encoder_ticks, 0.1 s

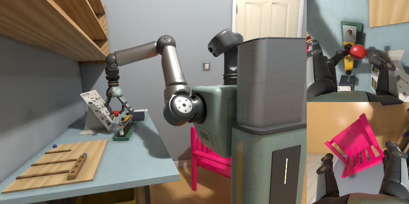R joints -18 141 18 97 -74 46 30, 485 -430 133, 0 0 -100, 0 100 0, 126, tips 0 -75 145, 23 74 147, 0 74 147, -23 74 147. L joints 149 -9 113 105 62 53 64, 418 476 157, 0 0 -100, 33 95 0, 38, tips 0 28 145, 23 -94 136, 0 -27 147, -23 -88 140. Torso joints 447. Base. Camera -491 492 338, 95 -26 -15, -27 -96 -6
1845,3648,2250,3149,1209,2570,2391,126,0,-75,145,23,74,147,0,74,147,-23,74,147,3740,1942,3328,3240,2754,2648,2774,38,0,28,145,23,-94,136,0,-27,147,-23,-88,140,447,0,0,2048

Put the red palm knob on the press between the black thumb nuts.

1846,3649,2250,3148,1208,2572,2390,126,0,-75,145,23,74,147,0,74,147,-23,74,147,3744,1935,3398,3199,2758,2656,2861,23,0,24,144,23,-94,136,0,-20,145,-23,-93,137,446,0,0,2048
